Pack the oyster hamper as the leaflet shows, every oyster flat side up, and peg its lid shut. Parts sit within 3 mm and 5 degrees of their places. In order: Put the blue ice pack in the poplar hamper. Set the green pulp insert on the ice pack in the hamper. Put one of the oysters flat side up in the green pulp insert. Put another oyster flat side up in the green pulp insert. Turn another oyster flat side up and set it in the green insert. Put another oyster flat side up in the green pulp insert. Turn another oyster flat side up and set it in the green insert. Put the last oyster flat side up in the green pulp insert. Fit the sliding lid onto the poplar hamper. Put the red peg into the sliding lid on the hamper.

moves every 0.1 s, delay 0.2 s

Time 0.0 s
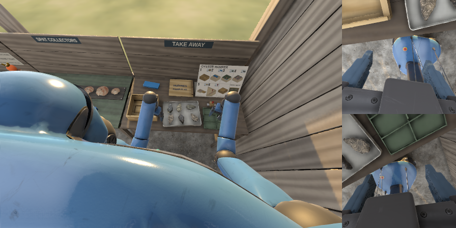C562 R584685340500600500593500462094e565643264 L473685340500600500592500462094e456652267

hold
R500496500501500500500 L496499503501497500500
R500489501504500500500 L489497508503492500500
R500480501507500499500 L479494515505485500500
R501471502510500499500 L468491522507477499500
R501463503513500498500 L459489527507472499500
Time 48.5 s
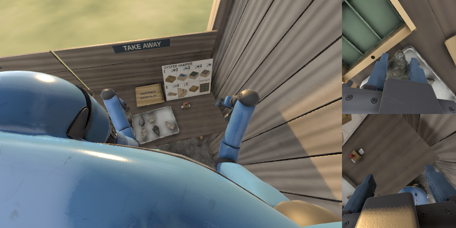C562 R585654342505593537593510464094e564646258 L410690350500600502551498586040e448651281

L459502493501469500500
L472507495501479500500
L485510498500489500500
L495510500500496501500
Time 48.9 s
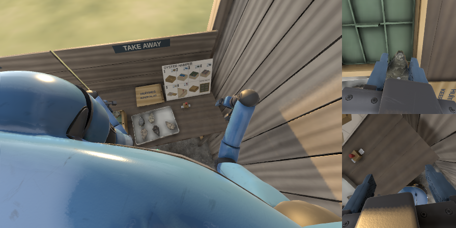C562 R585654342505593537593509464094e565646258 L389689346499600503494497600040e440649285

L500506500
L501502500
hold
hold
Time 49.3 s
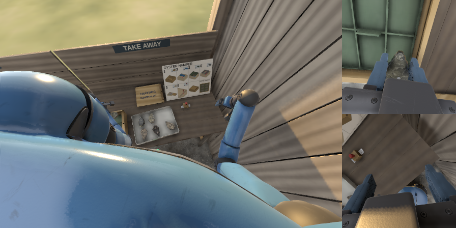C562 R585654342505593537593509464094e564646258 L385693346498600503484497599040e439648285

L500508500
L500518501500500499500
L500525501
L499527501501501500500
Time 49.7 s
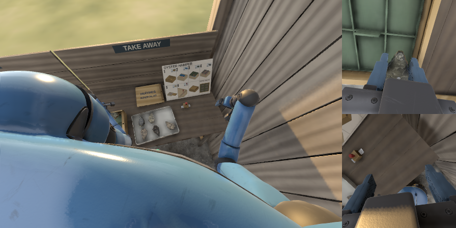C562 R585654342505593537593509464094e564646258 L385695346498600503484497599040e439649285

L500525501
L500519501
L500510500
L500502500
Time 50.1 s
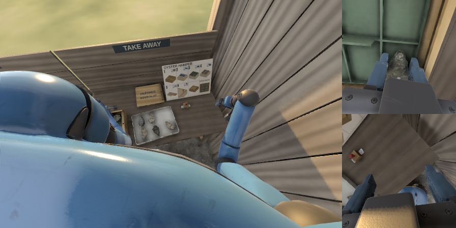C562 R585654342505593537593509464094e564646258 L385707346499600504485496599040e439649285

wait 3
L500499500500500500510
L500499500500500500504
hold
hold
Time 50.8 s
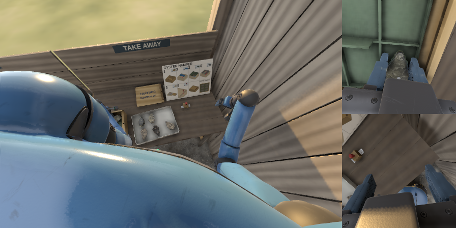C562 R585654342505593537593509464094e564646258 L385708347499600504485496599040e439649285

L500500500
hold
hold
hold
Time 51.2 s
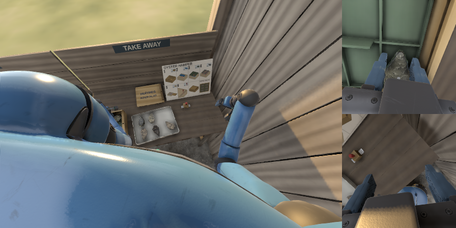C562 R585654342505593537593509464094e564646258 L385708347499600504485496599044e439649285

hold
L500491499
L500481499
L500473499
L501470499
L503474499500502500500
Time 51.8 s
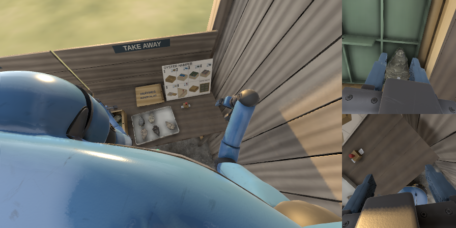C562 R585654342505593537593509464094e564646258 L385704346499600504485496599044e439649285

L508480500500504500500
L521485501500511500500
L534488502499519500526
L547492504499527501500
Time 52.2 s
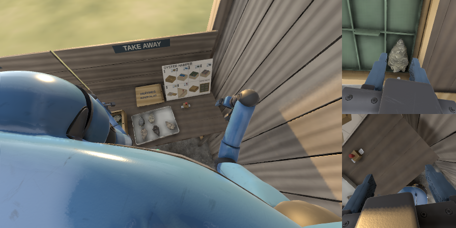C562 R585654342505593537593509464094e564646258 L387693346499600504488496599044e440649285

L557495505499534501500
L562497504499537501500
L562498504499538500500
L562499505499540500500
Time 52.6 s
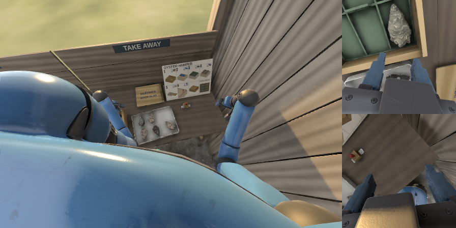C562 R585654342505593537593509464094e564646258 L406689348499600503527497596056e448651280

L563500505499541500500
L563500505499541500500
L561499505500540500500
L555498504499535499500
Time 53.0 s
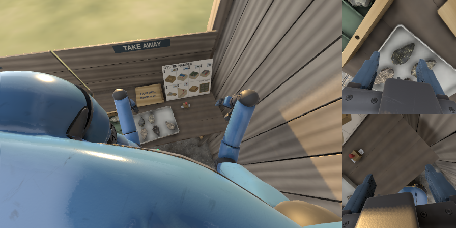C562 R585654342505593537593509464094e564646258 L433688349499600502577499564070e454652274

L546498503498529499500
L532499502498522499500
L520500501498514499500
L510500501499506499500
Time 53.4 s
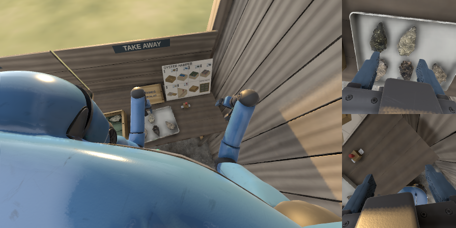C562 R585654342505593537593509464094e564646258 L457688351499600501599501516070e456652274

hold
hold
hold
L499505503
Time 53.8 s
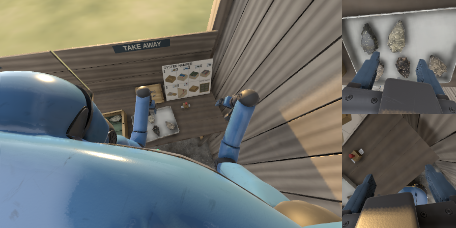C562 R585654342505593537593509464094e564646258 L463688351500600499600500503070e456652275

L497513507500499500482
L496522511
L495528514501499500500
L496531512501499500500
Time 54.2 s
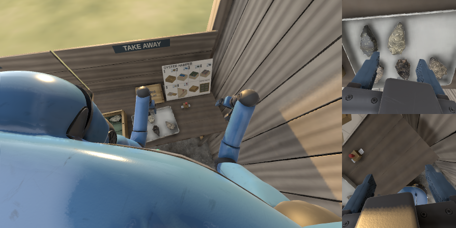C562 R585654342505593537593510464094e564646258 L462690353500600499600500504070e456652276

L497530508500499500500
L498523504
L499514501
L500507500
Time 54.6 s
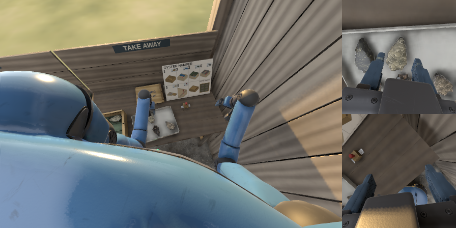C562 R585654342505593537593509464094e564646258 L461704357500600499600500505052e456651278

hold
hold
hold
L500508500
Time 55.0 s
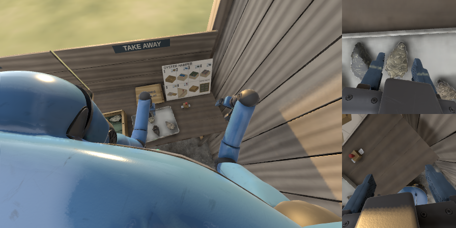C562 R585654342505593537593509464094e564646258 L460708358500600499600500506052e456651279

L500517501
L499519501
L499516501
L500510500
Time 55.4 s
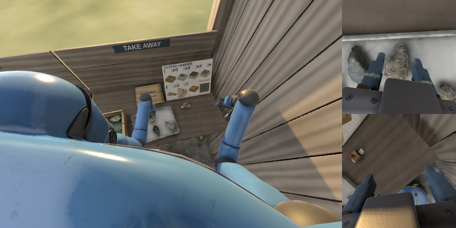C562 R585654342505593537593509464094e564646258 L460713358500600499600500505052e456651279

L500503500501500500500
hold
L500499499
L500499499500500500460
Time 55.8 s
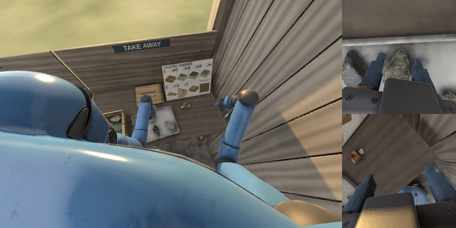C562 R585654342505593537593509464094e564646258 L460716358500600500600500506052e456651279

L500500500500500500460
L500500500500500500460
hold
L500499500500500500490
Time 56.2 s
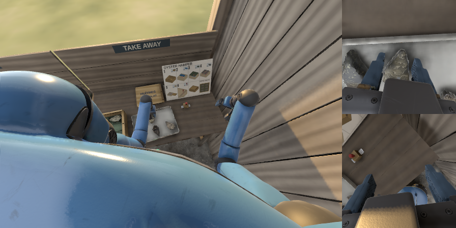C562 R585654342505593537593509464094e564646258 L460716358500600500600500506044e456651279

L500499500500500500490
L500499500500500500490
L500500500500500500490
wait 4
L500491500
L500482500
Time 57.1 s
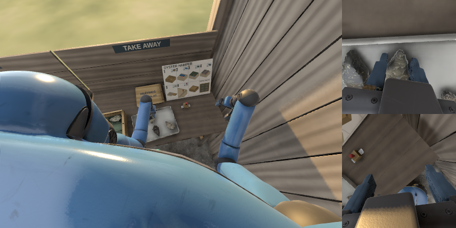C562 R585654342505593537593509464094e564646258 L460716358500600500600500506041e456651279

L499478499
L497477499500498500500
L489478498500494500500
L478481496499489500500
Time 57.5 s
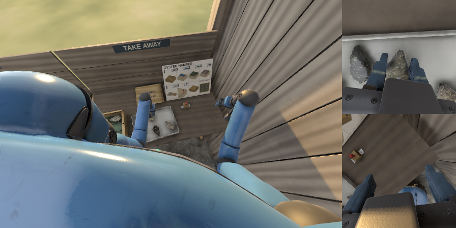C562 R585654342505593537593509464094e564646258 L460709358500600500600500506041e456651278

L463483493499481500500
L451484491499475500500
L445485490499471500500
L441486489499469500500
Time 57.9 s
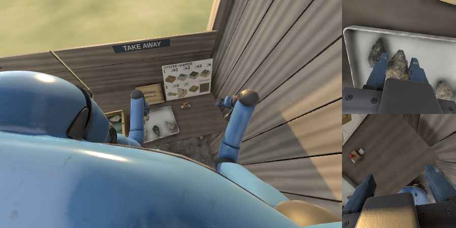C562 R585654342505593537593510464094e564646258 L450701357500600500597500523041e455651277

L439487489499468500500
L439487489500469500500
L439488488500470501500
L438489488500470501500
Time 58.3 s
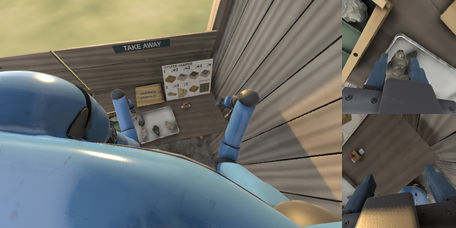C562 R585654342505593537593510464094e564646258 L422694352502600499573499568041e451651279

L438491488500470501500
L437492488500471501500
L437492489501472501500
L438492489502474501500
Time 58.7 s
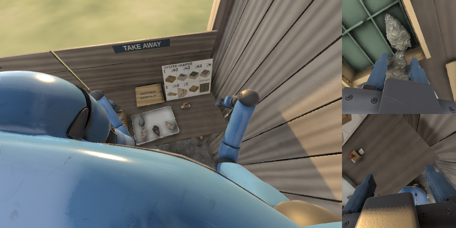C562 R585654342505593537593510464094e564646258 L395690346502600501536499593041e443650284

L441495489502476502500
L446498489501478501500
L458503492501483501500
L471507495501488501500
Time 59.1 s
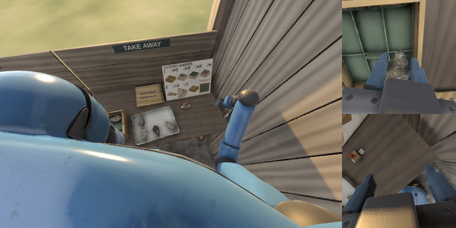C562 R585654342505593537593510464094e564646258 L369688342500600504498496600041e431646289

L485510498
L495511500500498500500
L499507500
hold
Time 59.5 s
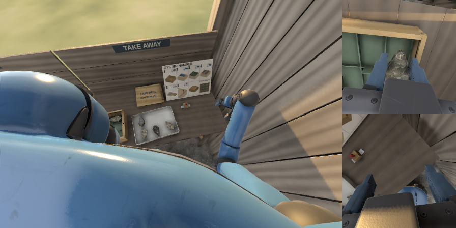C562 R585654342505593537593509464094e565646258 L358691340499600504483496599041e423642291

hold
L501506500500501500500
L501512500
L501515500
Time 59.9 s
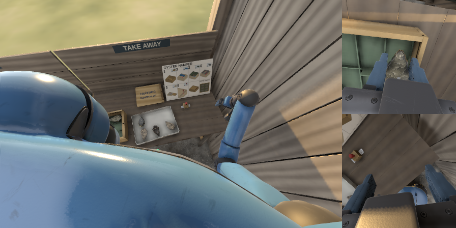C562 R585654342505593537593509464094e564646258 L358693340499600504483496598041e423642291

L500516501
L500520501
L500522501
L500519500
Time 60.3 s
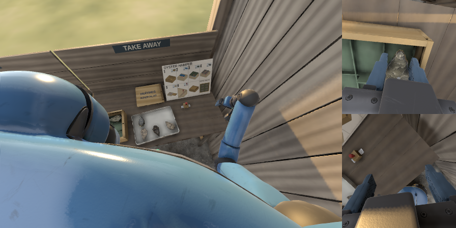C562 R585654342505593537593509464094e564646258 L358700340499600504484496599041e423643290

L500514500
L500507500
hold
hold
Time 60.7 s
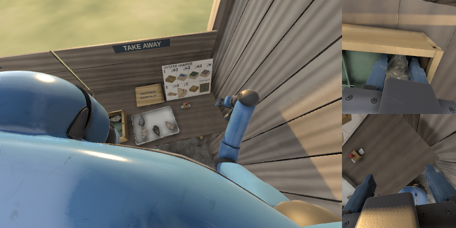C562 R585654342505593537593509464094e564646258 L358708340499600504484496599041e423642291

hold
hold
L500500500500500500510
L500500500500500500504
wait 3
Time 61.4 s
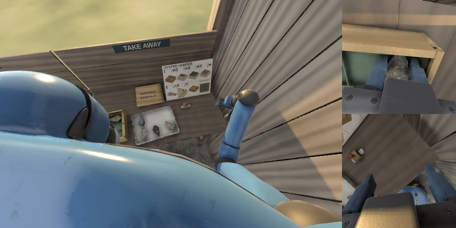C562 R585654342505593537593509464094e564646258 L358708340499600504484496599048e423642291

hold
hold
hold
L500493500
L500485499
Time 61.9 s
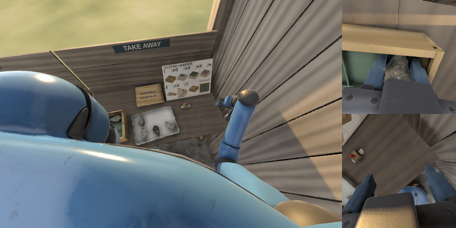C562 R585654342505593537593509464094e564646258 L358708340499600504484496599045e423642291

L501478498
L501474498
L500471499
L499472500
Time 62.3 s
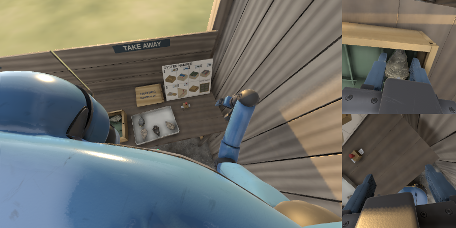C562 R585654342505593537593509464094e564646258 L358702340499600504484496599045e423643290

L499479501500501499500
L499486502
L499493502
hold
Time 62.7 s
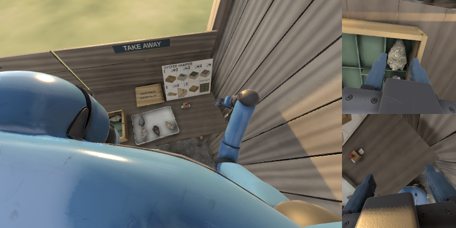C562 R585654342505593537593509464094e564646258 L358691340499600504484496599045e422642291

hold
hold
hold
B500501506
B500502517
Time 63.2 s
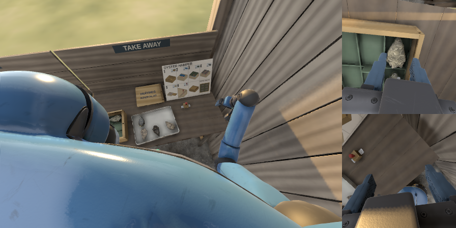C562 R585654342505593537593509464094e564646258 L358689341500600504485496599045e422642291

B500503529
B500503540
B499504550
B499506558
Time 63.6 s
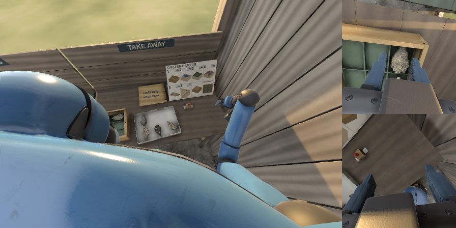C562 R585654342505593537593510464094e564646258 L357689341500600504485496599045e421642292

B499507565
B499507571
B499507575
B499507576
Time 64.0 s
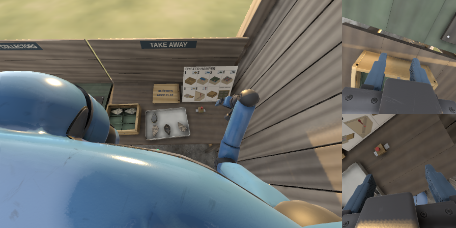C562 R585654342505593537593510464094e564646258 L358689341500600504485496599045e421642292

L500499499 B499507576
B499507574
B499506570
B499506564
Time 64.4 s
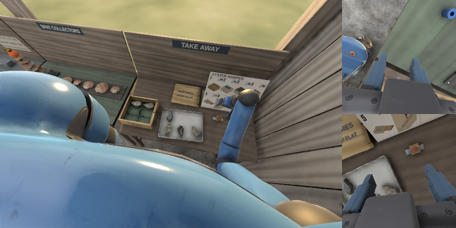C563 R585654342505593537593509464094e564646258 L358689340500600504485496599045e422642291

B499505557
B500504547
B500503537
B500503526
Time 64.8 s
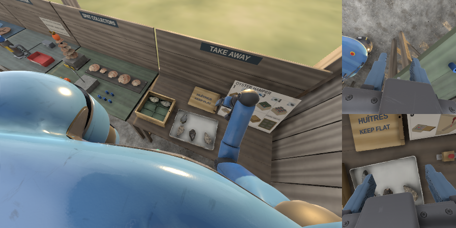C562 R585654342505593537593509464094e565646258 L358689340500600504485496599045e422642291

L501499500500500500500 B500502514
hold
hold
hold
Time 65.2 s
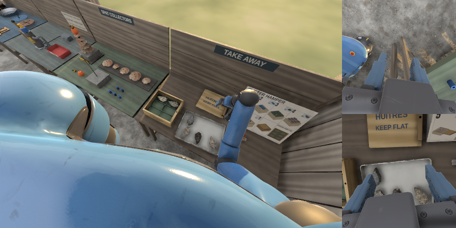C562 R585654342505593537593509464094e565646258 L358689340500600504485496599045e422642291

hold
hold
hold
R495506496498500500500
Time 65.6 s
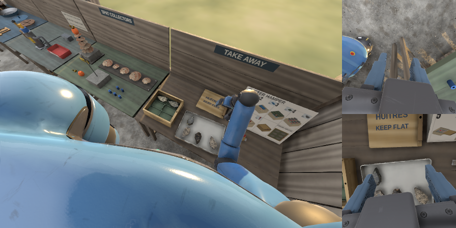C562 R585654342505593537593510464094e564646258 L357689341500600504485496599045e421642291

R490515491497500501500
R484525485495500501500
R479533480492500501470
R474540475490499501500
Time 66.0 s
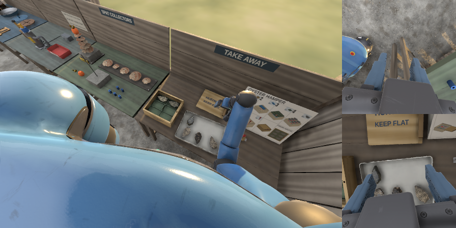C562 R583657341504594535593509464094e563647256 L358689340500600504485496599045e422642291

R470546472489498502500
R469548471489498501500
R469548471489497501500
R470547472489497501500
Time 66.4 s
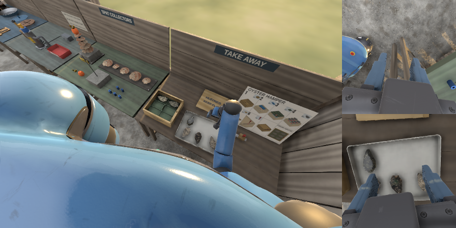C562 R573671332503597524593506464083e559650246 L358689341500600504485496599045e422642292

R472546474490497501500
R479540479492497501500
R486533486494498501500
R492525493
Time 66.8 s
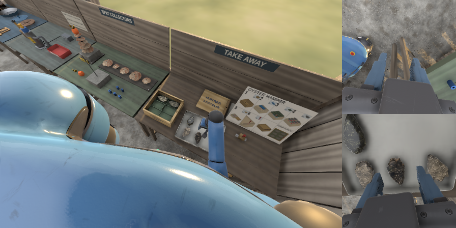C562 R558695318501600505595501467064e556651237 L358689341500600504485496599045e422642292

R497517497
R500508499
hold
R500499500
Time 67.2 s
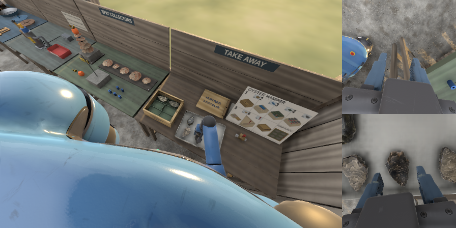C562 R554707314500600500595500469064e555652234 L358689340500600504485496599045e422642291

hold
hold
hold
R500503505500497500500
R500508508500495500500
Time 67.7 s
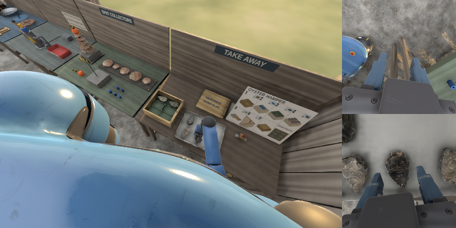C562 R554708314500600500595500469064e555652234 L358689340500600504485496599045e422642291

R500513506499496500500
R500517502
R500519500
R500517499
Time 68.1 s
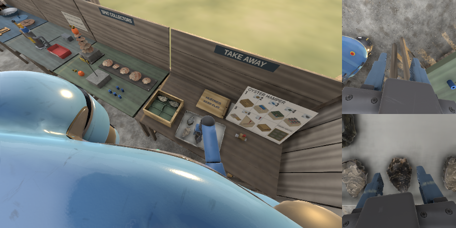C562 R554712317500600499597500474064e555651237 L358689340500600504485496599045e422642291

R500509500
hold
R500500500
hold
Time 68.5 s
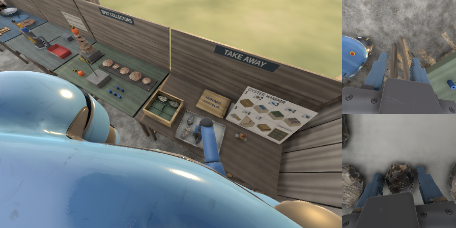C562 R554718317500600499597500474064e555651237 L358689341500600504485496599045e422642292

R500500500500500500460
R500500500500500500460
R500500500500500500460
hold
R500499499500500500460
R500499499500500500490
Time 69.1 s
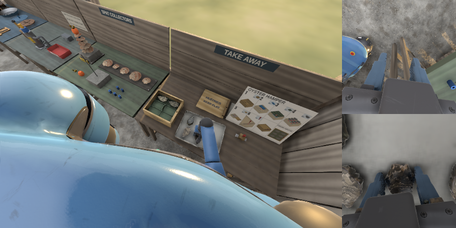C562 R554718317500600499597500474054e555651237 L358689341500600504485496599045e422642292

R500500500500500500490
R500500500500500500490
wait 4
R500491500 L509499501502499498500
R500483500 L520498503504498495500
